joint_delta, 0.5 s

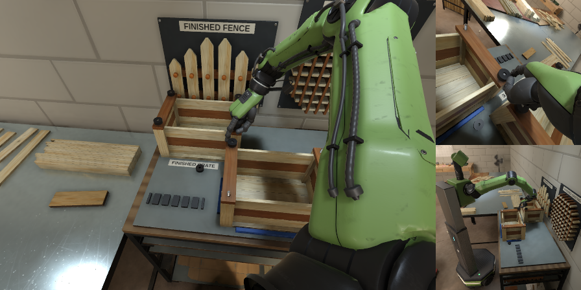R joints -53 132 75 58 68, 479 -410 1044, -9 -9 -99, 24 96 -11, 0, tips 33 78 94, 28 115 119, 5 40 64, -10 38 59. Torso joints 762. Base. Head -35 47. Camera 115 -45 1517, 56 -39 -73, -58 -82 0

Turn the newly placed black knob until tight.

R463509445597398500t500501501i502491504m500500500r500500501 B500500499
